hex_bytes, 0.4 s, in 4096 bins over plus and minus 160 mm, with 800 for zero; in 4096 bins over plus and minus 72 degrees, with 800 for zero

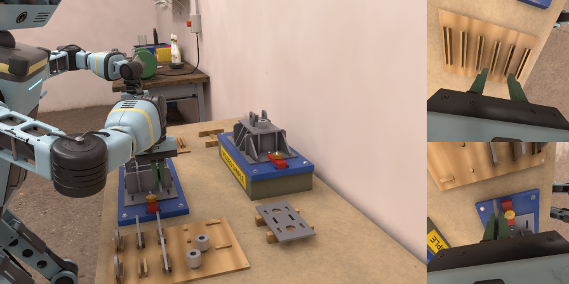R -181 432 926, 0 100 -1, -97 -1 -23, 5. L -342 406 1476, 0 100 -1, -97 0 -24, 43. Base. Camera 536, -2 33 94, 100 7 0

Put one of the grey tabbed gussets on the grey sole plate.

41D6D79057FD7F4801FED8008008008008008009B2800800800
